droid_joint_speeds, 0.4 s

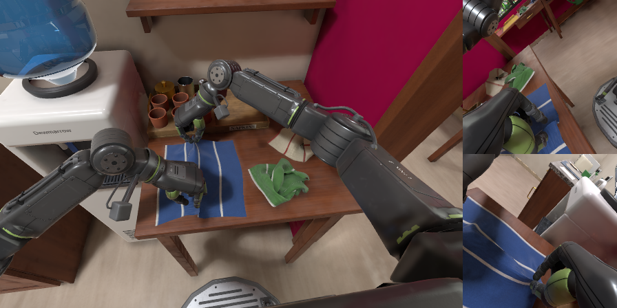R joints 69 10 -66 61 88 -70 -47, 543 43 50, 0 -1 -100, 1 100 -1, 0, tips 17 38 123, 18 53 124, 6 45 63, -10 43 56, -22 42 51. L joints 43 38 -52 122 76 -77 -23, 338 53 49, -1 -1 -100, 1 100 -1, 4, tips 11 -32 122, 20 -58 128, 6 -44 74, -10 -41 63, -22 -40 57. Torso joints 373. Base. Head -8 52. Camera 97 -10 535, 61 -9 -79, -14 -99 0

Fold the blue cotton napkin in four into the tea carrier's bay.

[0.00, 0.00, 0.00, 0.00, 0.00, 0.00, 0.00, 1.00, 0.000, 0.000, 0.000, 0.000, 0.000, 0.000, 0.000, 0.000, 0.000, 0.000, 0.000, 0.000, 0.000, 0.000, 0.000, -0.01, -0.05, -0.03, -0.04, -0.05, 0.02, 0.00, 0.84, 0.005, 0.008, 0.004, -0.006, -0.009, -0.002, 0.000, 0.000, 0.000, 0.000, 0.002, 0.006, -0.001, 0.003, 0.002, 0.000, 0.000, 0.000, 0.000, 0.00, 0.00]
